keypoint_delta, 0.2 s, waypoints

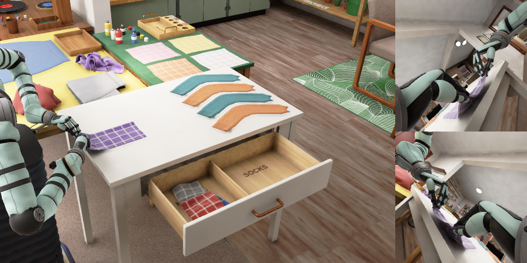R -413 963 1351, 6 68 73, 13 -73 67, 0, tips 12 33 106, 16 41 105, 4 41 106. L -469 965 1436, 69 69 -24, -67 73 16, 0, tips 13 -32 106, 18 -41 105, 6 -43 107. Base. Camera 1853, 1 55 84, 100 -2 0

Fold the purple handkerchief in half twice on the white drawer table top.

R513476509487512488491508495t503521492i500488496m500493497 L516475510487507492489509494t502475491i499513494m498509495 B500500500
